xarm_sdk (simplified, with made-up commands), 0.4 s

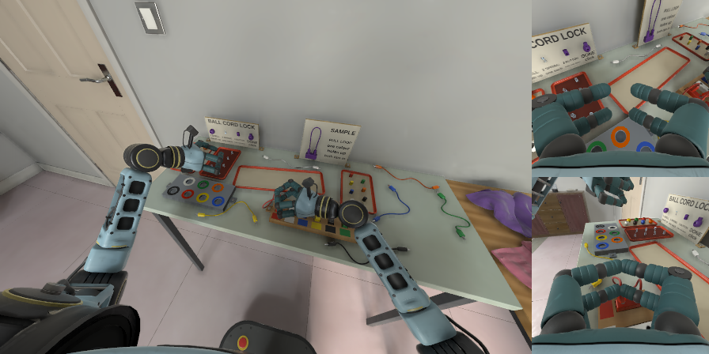R 470 71 87, 24 94 -24, 97 -25 1, 0, tips 19 -3 110, 19 6 111, -19 5 110, -19 -5 111. L 549 269 143, 73 -50 -47, -56 -83 0, 21, tips 19 19 109, 19 -18 109, -19 -18 109, -19 19 109. Base. Camera 131 19 515, 69 16 -71, 22 -97 0
right.set_servo_cartesian([470.4, 70.7, 87.2, 178.7, -76.1, 76.8])
right.set_gripper_position(0)
right.move_thumb(18.6, -3.1, 110.2)
right.move_index(18.6, 5.8, 111.2)
right.move_middle(-18.6, 5.4, 110.2)
right.move_ring(-18.6, -5.4, 110.5)
left.set_servo_cartesian([549.2, 269.2, 143.0, -179.9, -62.0, -34.4])
left.set_gripper_position(158)
left.move_thumb(18.6, 18.7, 109.0)
left.move_index(18.6, -18.3, 108.8)
left.move_middle(-18.6, -18.4, 108.8)
left.move_ring(-18.6, 18.8, 109.3)
base.move(0.0, 0.0, 0.0)

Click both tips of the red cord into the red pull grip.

right.set_servo_cartesian([470.0, 71.5, 80.0, 178.9, -76.0, 76.7])
right.move_thumb(18.6, 11.5, 96.3)
right.move_index(18.6, -15.8, 88.2)
right.move_middle(-18.6, -14.4, 89.6)
right.move_ring(-18.6, 15.0, 89.2)
left.move_thumb(18.6, 19.3, 109.3)
left.move_index(18.6, -18.2, 108.8)
left.move_middle(-18.6, -18.8, 108.9)
left.move_ring(-18.6, 19.1, 109.5)
base.move(0.1, -0.2, 0.0)
